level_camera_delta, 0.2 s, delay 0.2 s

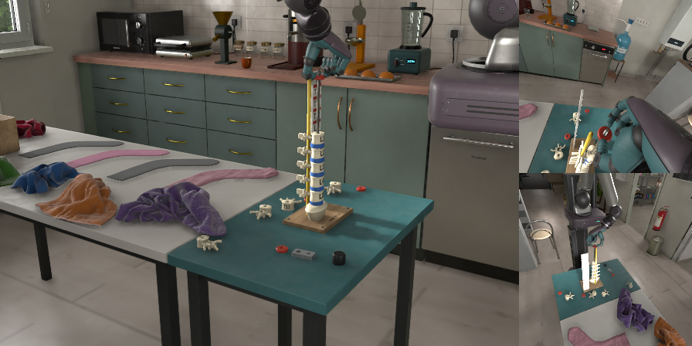R 130 218 1303, -19 94 28, 82 0 57, 12, tips 18 28 107, 18 64 108, 7 45 66, -10 42 59, -21 41 53. Base. Camera 561, 0 32 95, 100 1 0

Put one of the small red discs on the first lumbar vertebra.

R500588500500500500497t500502499i501495498m500500500r500500500l500500500 B500500500
